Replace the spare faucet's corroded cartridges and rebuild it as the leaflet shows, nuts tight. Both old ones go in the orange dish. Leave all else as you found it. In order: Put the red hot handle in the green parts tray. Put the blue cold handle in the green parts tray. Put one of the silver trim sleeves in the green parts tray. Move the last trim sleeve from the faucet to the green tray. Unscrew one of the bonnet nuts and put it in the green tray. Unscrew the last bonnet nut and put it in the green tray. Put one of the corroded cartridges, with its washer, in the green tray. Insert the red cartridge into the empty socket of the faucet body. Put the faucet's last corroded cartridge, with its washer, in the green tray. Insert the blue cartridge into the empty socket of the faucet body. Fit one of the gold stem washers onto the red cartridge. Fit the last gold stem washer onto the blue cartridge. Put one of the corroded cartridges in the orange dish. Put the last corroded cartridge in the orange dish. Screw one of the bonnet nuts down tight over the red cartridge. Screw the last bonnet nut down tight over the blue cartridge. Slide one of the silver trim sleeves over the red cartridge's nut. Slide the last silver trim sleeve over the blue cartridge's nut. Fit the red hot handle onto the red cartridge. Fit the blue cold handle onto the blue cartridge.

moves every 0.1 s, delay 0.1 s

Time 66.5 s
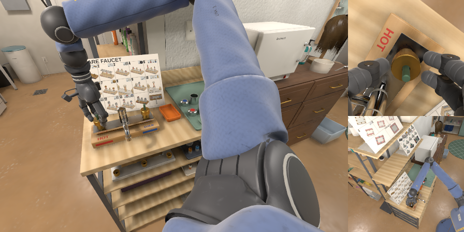C537 R420603379500600500422500562046t500465677i515533678m485534678e523490402 E444537

hold
R501498499500499500500t500504500i500497500m500496500
R501498499500498500500t500505500i500496500m500495500e501497499
R500498498500498500500t500505500i500496500e500492496
R500498498500498500500t500505500i500496500m500495500e500492496
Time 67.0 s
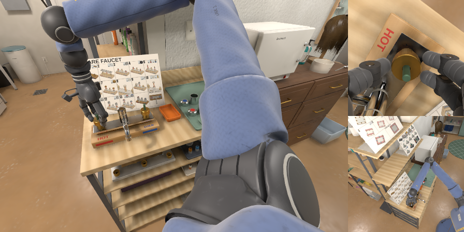C537 R420603379500600500421500561040t500468677i515531678m485531678e523489402 E444537

R500499498500498500500t500499500i500496500m500495500e501497498
R500499499500496500500t500499500i500496500m500495500
R500499499500487500500i500496500m500500501
R501498499500477500500i500496501m500501500
